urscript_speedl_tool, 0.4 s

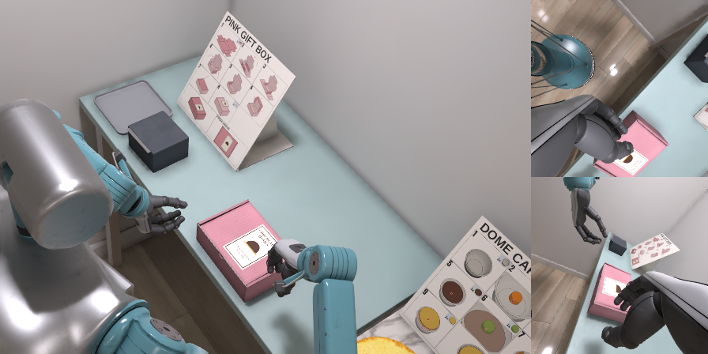R 158 1147 755, -14 99 -4, -26 0 96, 41, tips 15 19 124, 21 74 125, 4 75 126. L -54 1148 914, 80 34 49, 29 -94 18, 15, tips 15 -32 125, 21 -61 125, 4 -62 125. Base. Camera 1319, 9 74 67, 99 -11 0

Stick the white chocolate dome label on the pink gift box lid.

halt
